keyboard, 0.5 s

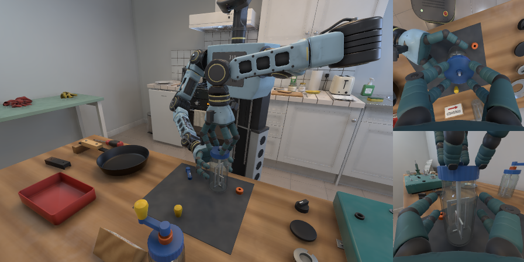R 74 335 509, 43 0 -90, -90 0 -43, 73, tips 19 -45 131, 19 45 131, -19 45 131, -19 -45 131. L 72 255 504, 5 100 -3, 71 -6 -70, 33, tips 21 25 130, 19 -24 130, -19 -22 129, -19 24 130. Base. Camera 410, 0 37 93, 100 -1 0

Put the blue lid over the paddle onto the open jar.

L> f8 x15
